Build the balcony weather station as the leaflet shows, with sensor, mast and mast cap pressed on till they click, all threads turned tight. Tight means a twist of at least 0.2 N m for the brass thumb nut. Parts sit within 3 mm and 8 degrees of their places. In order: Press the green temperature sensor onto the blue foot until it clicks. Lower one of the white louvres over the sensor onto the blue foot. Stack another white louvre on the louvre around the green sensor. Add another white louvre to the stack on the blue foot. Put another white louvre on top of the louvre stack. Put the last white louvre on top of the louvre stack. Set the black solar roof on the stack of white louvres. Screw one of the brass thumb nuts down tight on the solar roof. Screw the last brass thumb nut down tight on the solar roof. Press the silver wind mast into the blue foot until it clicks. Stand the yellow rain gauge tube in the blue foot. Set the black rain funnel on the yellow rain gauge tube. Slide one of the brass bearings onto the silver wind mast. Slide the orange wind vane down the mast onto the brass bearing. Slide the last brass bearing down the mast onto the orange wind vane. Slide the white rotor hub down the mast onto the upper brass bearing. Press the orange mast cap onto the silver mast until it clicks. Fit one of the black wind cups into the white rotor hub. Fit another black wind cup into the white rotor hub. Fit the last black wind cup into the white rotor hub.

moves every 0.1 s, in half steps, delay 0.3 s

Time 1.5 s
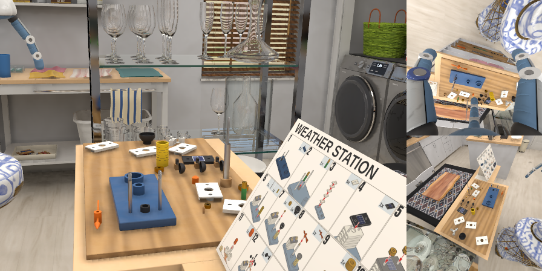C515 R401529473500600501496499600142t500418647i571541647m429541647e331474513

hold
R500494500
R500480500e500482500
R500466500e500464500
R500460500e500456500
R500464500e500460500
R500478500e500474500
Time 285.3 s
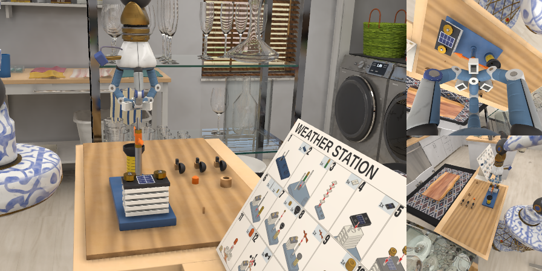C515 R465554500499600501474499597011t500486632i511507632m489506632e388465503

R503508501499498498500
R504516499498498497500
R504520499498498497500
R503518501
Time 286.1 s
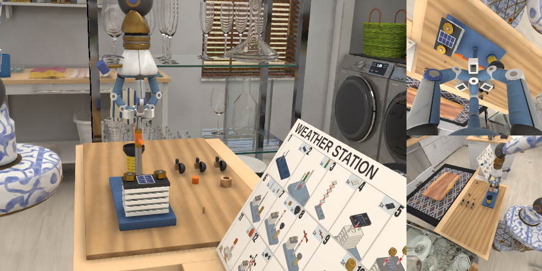C515 R466559500501600499473501596011t500486632i512506632m489506632e389465502

Rt500505497m505496496
hold
hold
R500516500
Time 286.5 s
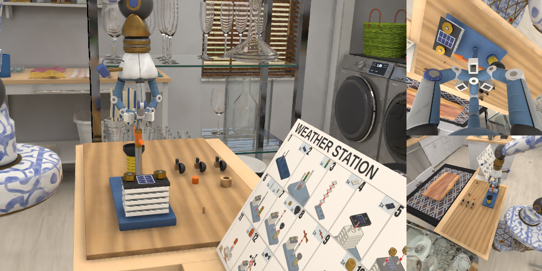C515 R466561500501600499473501596011t500486632i512506632m489506632e390466502

R500532500
R502530499
R500518500
R500508500
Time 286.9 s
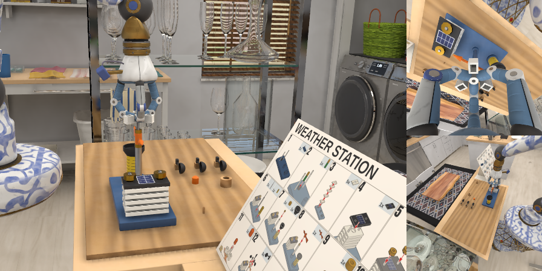C515 R466563500501600499473501596011t500486632i512506632m489506632e391466502

hold
hold
Rt500502498i497498498m502498498
Rt500499500i499500500m501500500
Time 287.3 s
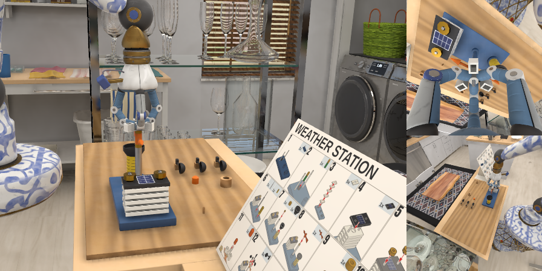C515 R466566500501600499473501596011t500486632i512506632m489506632e393466501

Ri501500500m499500500
Rt500499500i502501500m499501500
Rt500498500i502501500m498501500
Rt500497500i503501500m497501500
Rt500495500i505503500m494504500
Ri506504501m493504501
Ri505504501m496503500
Ri501502501m499501501
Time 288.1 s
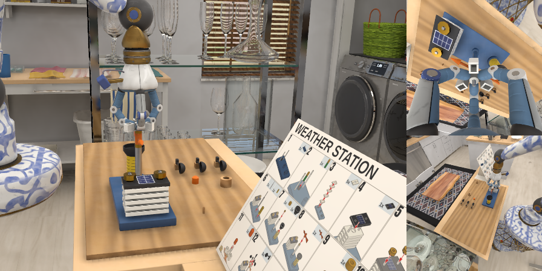C515 R466566500501600499473501596016t500483632i514507632m487507632e393466501

R500500500i499500500
hold
hold
R500474500
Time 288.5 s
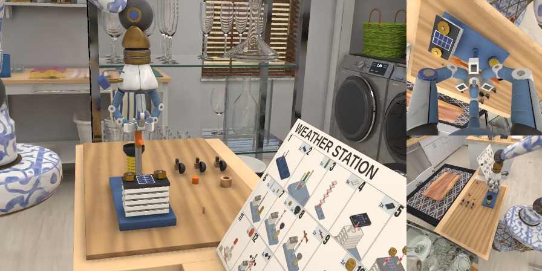C515 R466566500501600499473501596027t500479632i519511632m481510633e393466501

R501448502
R506446508
R517460517t500497500i503501500m498502499
R542498539
R562536559501502502500m498501500e577520471
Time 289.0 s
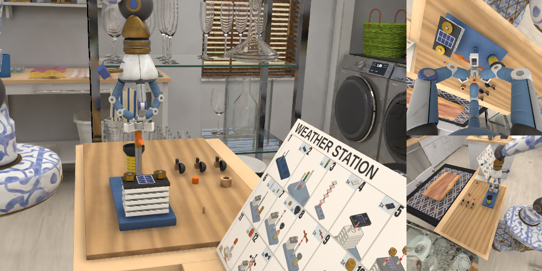C515 R467559501501600499473501596026t500479632i518511632m482510633e390466502

R576566569
R579584572502502499500
R574594573502502499500
R569598569502502499500
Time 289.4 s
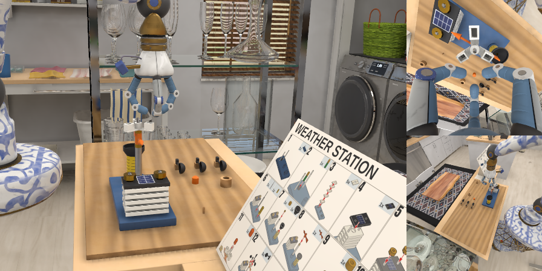C515 R476561510500600499474501597032t500476632i521512632m480512632e398468500

R564606561503502498500
R555606552
R538594537
R522574521
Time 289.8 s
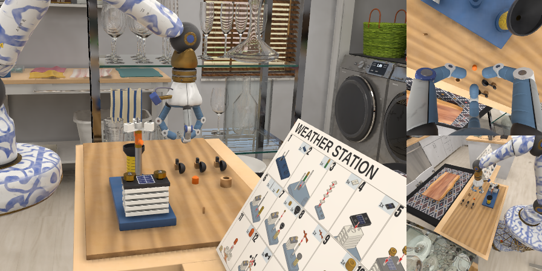C515 R492582525498600500475500597032t500476632i521512632m479512633e422479498

R507550507
R501528502
R500512500
R500506500
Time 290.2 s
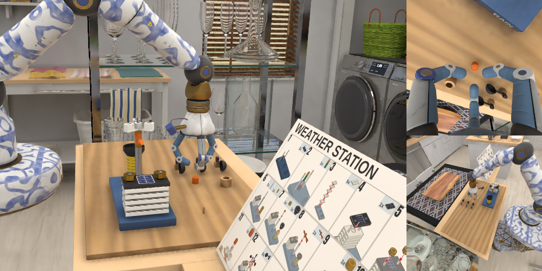C515 R499601532499600501476499597032t500476632i521512632m479512633e437492502

hold
hold
hold
R499516498501502502500t500502500i499500499m501499499
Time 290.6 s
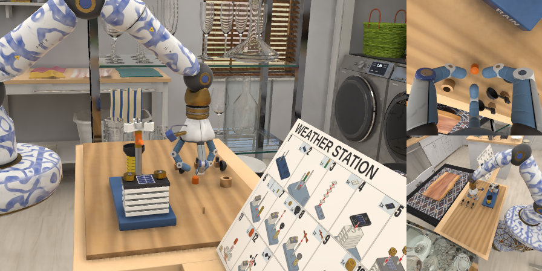C515 R499603532499600501476499597032t500476632i521512632m479512633e438494503

R496532498t500504499i495498498m505497498
R499532498t500501500i499500500m501499499
R500522500t500503499i496497498m505498498
R500510500t500499501i501500501m499501501
hold
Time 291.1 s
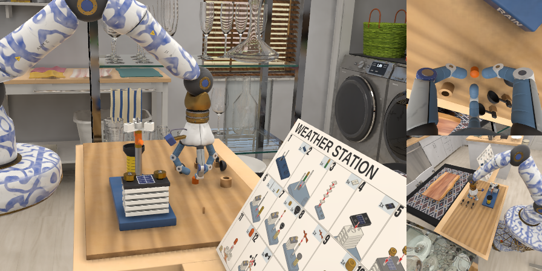C515 R498607532499600501477498597029t500478632i520512632m481511632e440495502

hold
Rt500502501i498499501m502499501
Rt500505500i496498500m504498500
Rt500505500i496498500
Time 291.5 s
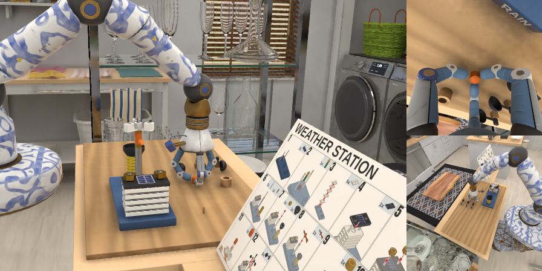C515 R498610532499600501477498597027t500478632i519511632m482511632e441497503

Rt500505500i496498500m504497500
Rt500504500i496498500m504498500
Rt500504500i496498500m504498500
Rt500500499i499500499m501500499
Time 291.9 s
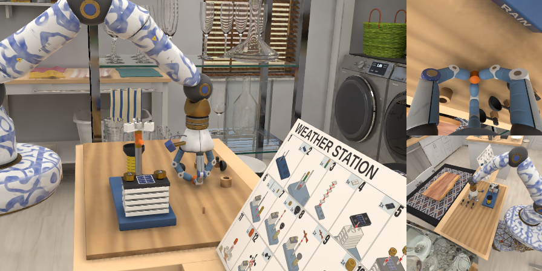C515 R498610532499600501477498597019t500483633i516509632m485509632e441497503

Rt500502498i496497497m504497497
Rt500505496i492495494m508495494
Rt500507495i490494492m510494492
Ri490495493m510495493
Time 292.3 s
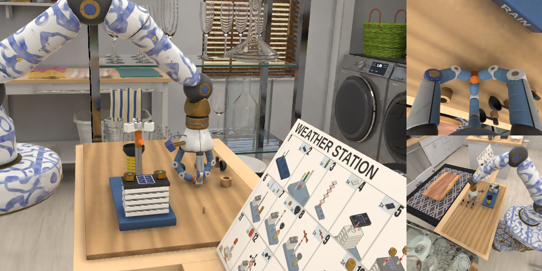C515 R498610532499600501477498597015t500485633i514508633m487508633e441497503

Ri491495494m509495494
hold
hold
R497480499
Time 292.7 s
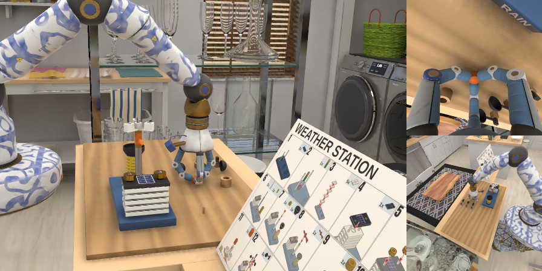C515 R498610532499600501477498597013t500486631i513507631m488507631e441497503

R495456496
R481428484
R466406468
R454394454
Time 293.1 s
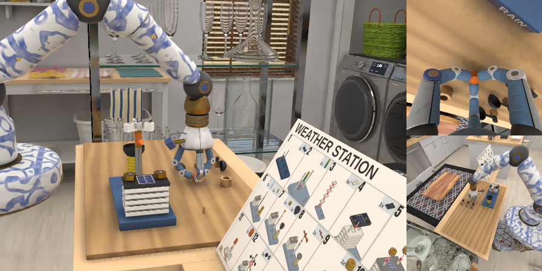C515 R498607532499600501477498597013t500486631i513507631m488507631e440496502

R445392448
R440394444
R438394441
R436398439
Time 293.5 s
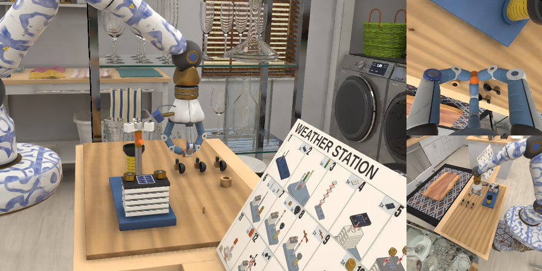C515 R491587524500600502477498597013t500486631i513507631m488507631e428484499

R435402438
R436412439
R441428446
R456458457
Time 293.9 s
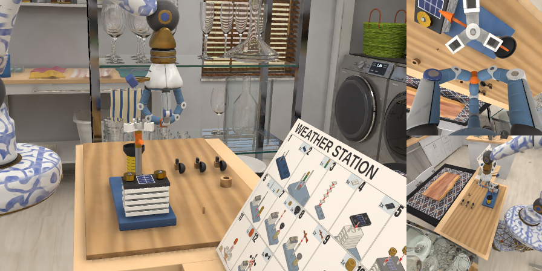C515 R478564512501600502476498597013t500486631i513507631m488507631e406470497

R470486470
R487506485
R497514495
R499512498
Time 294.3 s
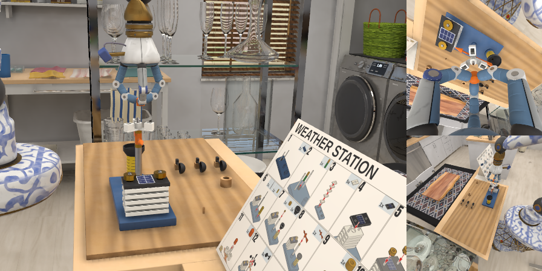C515 R467552501500600502476498597013t500486631i513507631m488507631e389465502

hold
R500500500
hold
hold
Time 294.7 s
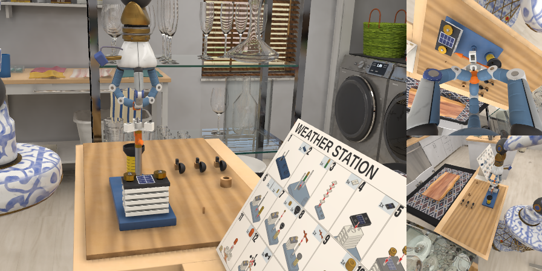C515 R466554500499600502476498597013t500486631i513507631m488507631e388465502

R503508501
R503516501
R503518501
R503518501502500499500
R503516501
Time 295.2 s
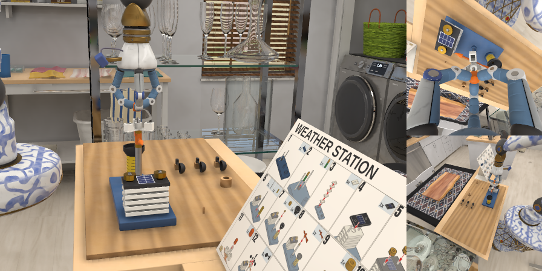C515 R466555500499600502476498597013t500486631i513507631m488507631e389465502

R500512500
R500506500
R500502500
hold
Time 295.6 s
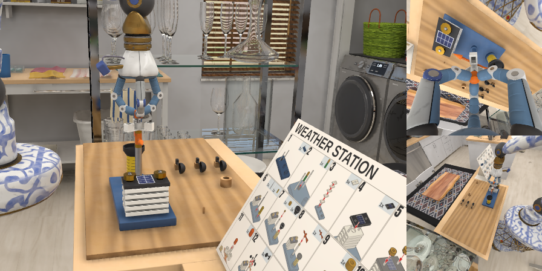C515 R466559500500600502476498597013t500486631i513507631m488507631e391465501

R500500500
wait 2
R500506500t500507496i488494491m512493492
R500512500i487493490m512493491
R500514500t500508495
R500512500
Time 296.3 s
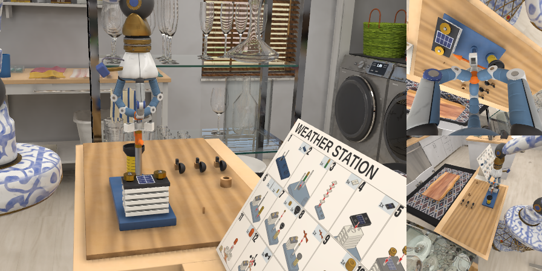C515 R466560500500600502476498597013t500486631i513507631m488507631e391465501

hold
R502510499
hold
hold
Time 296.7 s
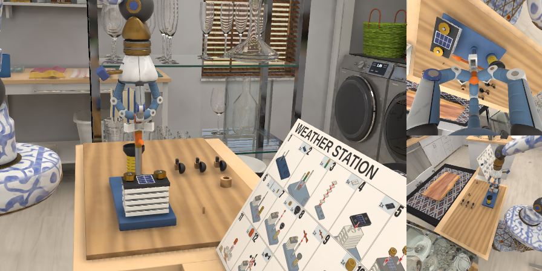C515 R466562500500600502476498597013t500486631i513507630m488506630e391466500

R502504499
R500498500
R500494500
R500494500
R502494499
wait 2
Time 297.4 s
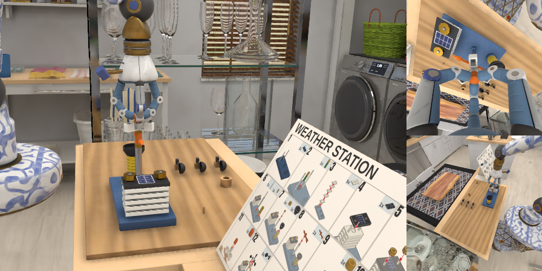C515 R466561500500600502476498597013t500486631i513507631m488506631e391466501

R500498500
R500500500t500506497i490494493m509495494
Rt500502499i496498498m503498498
Rt500499500i501500500m499500500
Ri501501500m499501500
Rt500498500i502501500m499501500
Rt500498500i502501500m498501500
Rt500495500i504503500m495503500
Rt500495500
hold
Rm498501501
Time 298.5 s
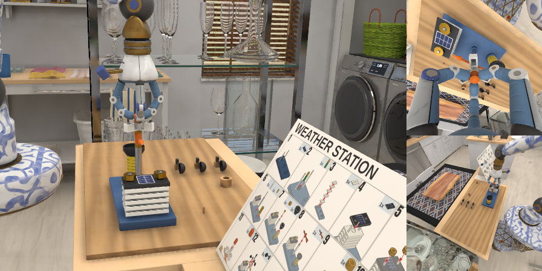C515 R466561500500600502476498597019t500483632i516509632m486508632e391466501

Rm499501501
Ri500500501
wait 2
R500478500
R501456504500502500500
R504456517501514502500
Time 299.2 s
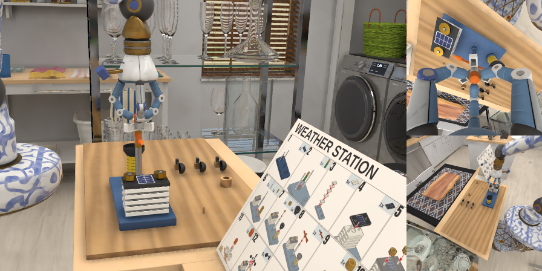C515 R466561500500600502476498597028t500478632i519511633m481511633e391466500

R512474535501530502500t500502501i499499500m501499500
R524504563503552501500t500503499i496498498m504498498
R531532591504572499500t500502500i499499500m501499500
R534554603506582501500t500503499i496497498m504498498
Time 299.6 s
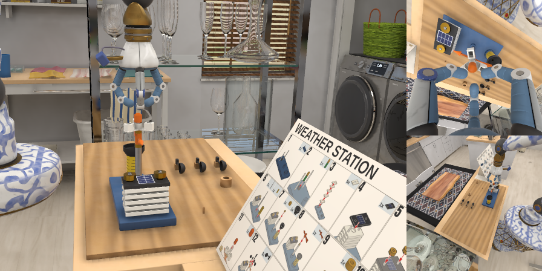C515 R467554503500600503484497599028t500478632i519511633m481511633e389465502

R535564604507586500500t500500501i501500501m499500501
R534572603507584500500
R533576601508582502500
R534580598508580502500i501501500
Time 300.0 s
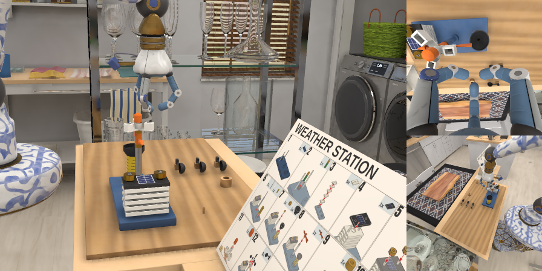C515 R473561522500600505536496593021t500481632i516509632m484509631e398467502

R532582592507576503500
R529584587507570503500
R525582575506560501500
R516570552504542499500
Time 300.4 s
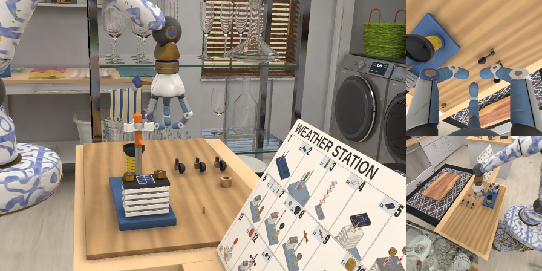C515 R480578543501600508583495555024t500480633i517510633m483510632e414474506

R510556529504524499500
R506536513503512498500
R502522503
R500510500
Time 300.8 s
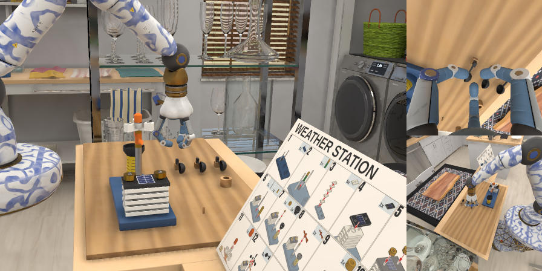C515 R485595558501600510598497520024t500480633i518510633m483510633e427483516

hold
hold
R500500500
hold
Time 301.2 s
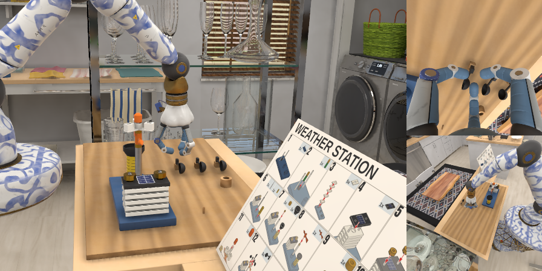C515 R485599558502599511599496516024t500480633i518510633m483510633e429485518

hold
R496518498t500503500i498499500m503499500
R495536496t500502499i498499499m502499499
R498536497t500504498i495497497m505498497
R499524498t500499500i499500500m501500500
R500512500t500502499i497499499m503498499
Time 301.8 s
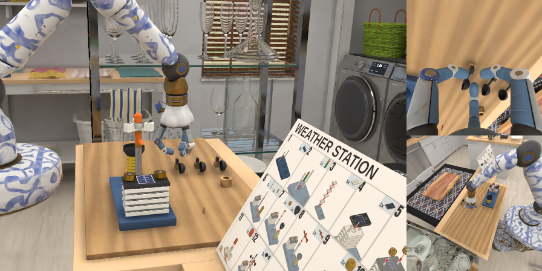C515 R485600558503599511599496516023t500481633i517510632m483509633e430486518

Rt500500501i500500502m500500502
R500502500t500501499i499499499m501499500
Rt500504498i495497497m504498498
Rt500506497i492495495m507496497
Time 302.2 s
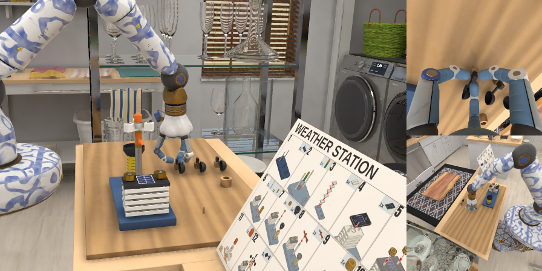C515 R485606558503599510599496516017t500483632i514508631m486508631e432488519

Rt500506497i492495495m507496496
Rt500504498i492496496m506497497
Rm506497497
hold
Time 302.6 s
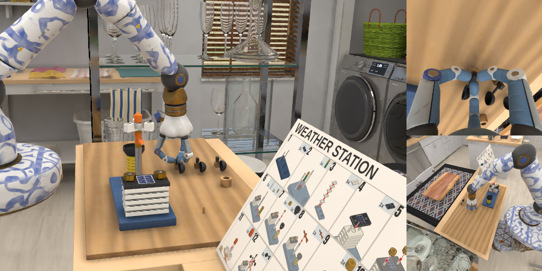C515 R485606558503599510599496516010t500487630i512507630m490506629e432488519

Rt500504498
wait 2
R499484498i492496495
R499466498500498500500t500503498
R497452492500496500500
R496440481500490500500m507497496e474474472
R491422455497476499500
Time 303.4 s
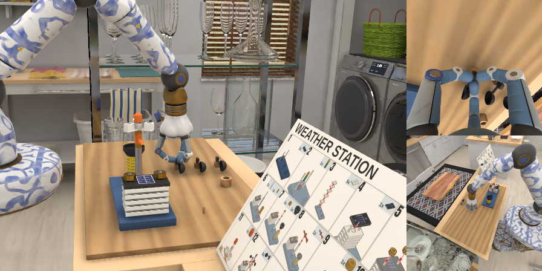C515 R485605558502599510599496516008t500488630i511507631m490505630e432488519

R484408428497464499500
R479402413496456501500
R479406405496450501500
R478408401496448501500
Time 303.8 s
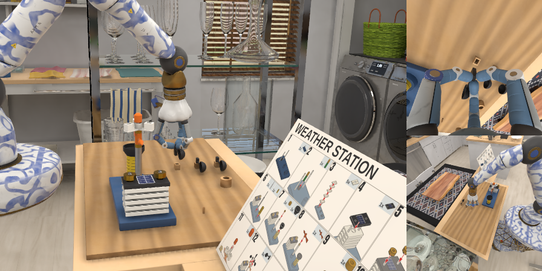C515 R484592553502599510597495525008t500488630i511506631m490505630e425481513

R477412399496448501500
R477414397495446503500
R476418395495444503500
R477428397497446502500
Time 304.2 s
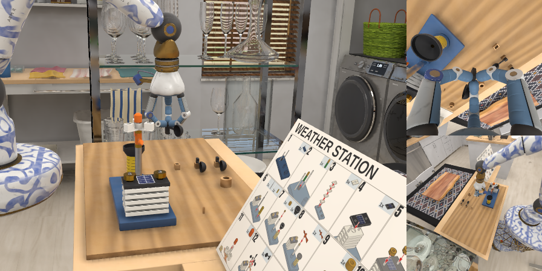C515 R479571533501600509581494558008t500488630i511506631m490505630e410472503

R480440404497450502500
R484468424497460502500
R489496449497472502500
R495512475
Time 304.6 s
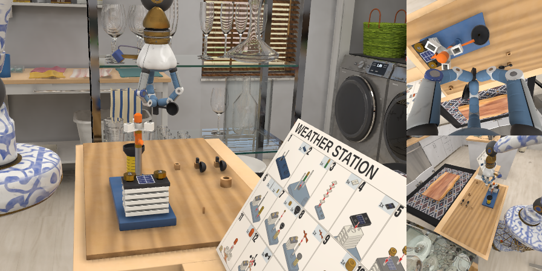C515 R475554511498600507552495585008t500488630i511506631m490505630e397467500

R499516491498496501500
R502512499
hold
R500502500
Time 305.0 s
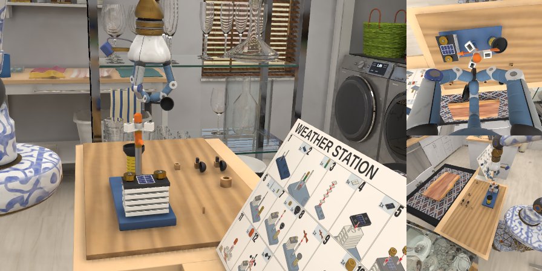C515 R472551499497600505532496595008t500488630i511506631m490505630e395467499

hold
hold
hold
R501506502499502498500
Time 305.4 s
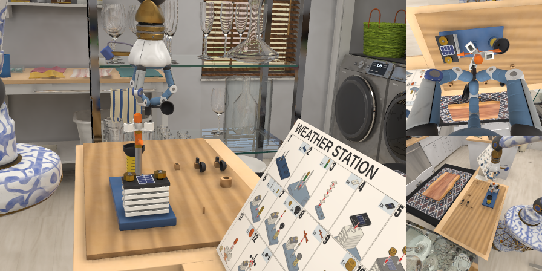C515 R472553499496600505532497595008t500488630i511506631m490505630e396467498

R504516502498502497500
R504518502498502497500
R503516501
R502514499
R499512498
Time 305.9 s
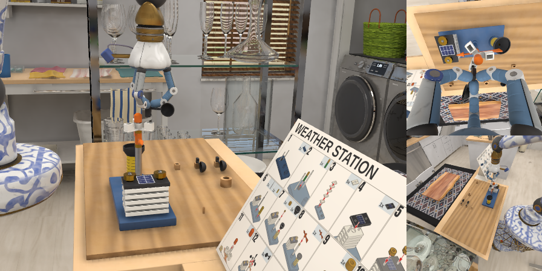C515 R473555499497600504533497594008t500488630i511506631m490505630e396467498

R500508500
R500504500
hold
hold
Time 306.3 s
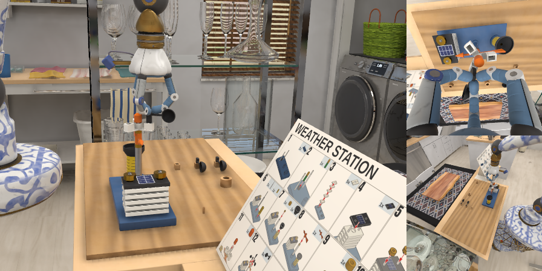C515 R473558499498600503534498594008t500488630i511506631m490505630e397467498

hold
R500506500500504500500t500503499m507497495
R502514499500506500500
R501514497
R500510500t500504498
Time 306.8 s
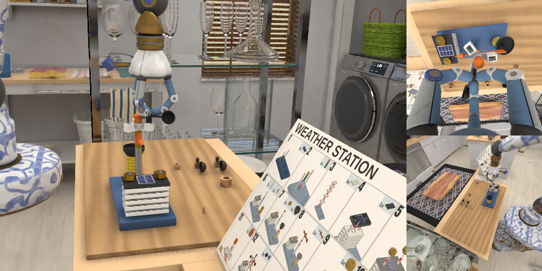C515 R473558499498600503534498594008t500488630i511506631m490505630e397467498

hold
hold
hold
Rt500502498i494497496m505498496
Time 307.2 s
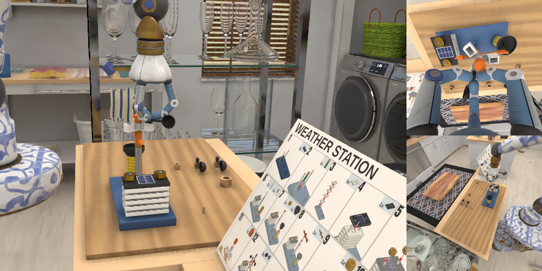C515 R473561499498600503536498593008t500488631i511506631m491505630e398468498

R501498497t500501500i498499499m502499499
R501496497t500499500i501500500m499500500
R502492499
R502490499t500499500i501501500m499501500
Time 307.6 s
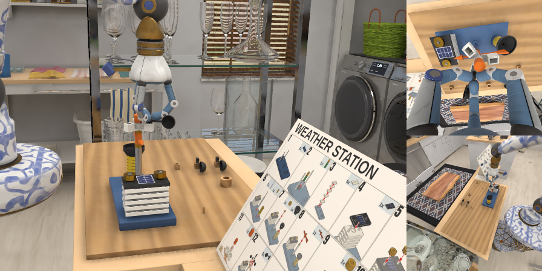C515 R473561499498600503536498593008t500488631i511506631m491505630e398468498

R500492500t500498500i501501500m498501500
R500494500t500496500i503502500m497502500
Rm497502500
Rm496502501
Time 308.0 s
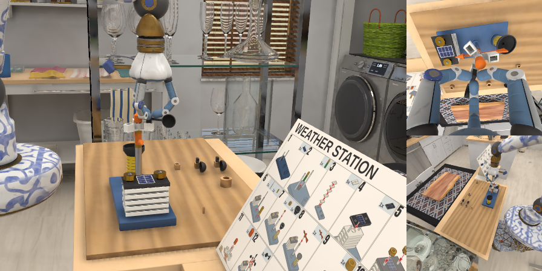C515 R473559499498600503536498593011t500486631i512507631m489506630e398468498

Rt500498501i502501501m497502502
R500496500
R500480500
R502464506500502500500t500498501i502501501m498501501
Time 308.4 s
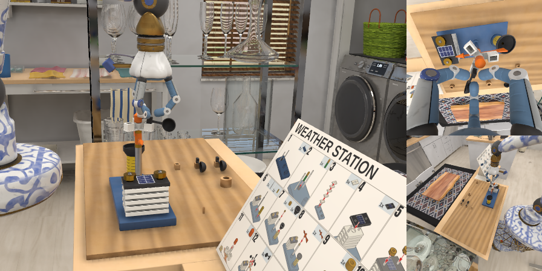C515 R473559499498600503536498593018t500483631i515509631m486508631e397468498

R511472526500512500500
R522492553502526499500t500499500
R536518580502538499500
R544540599504546499500
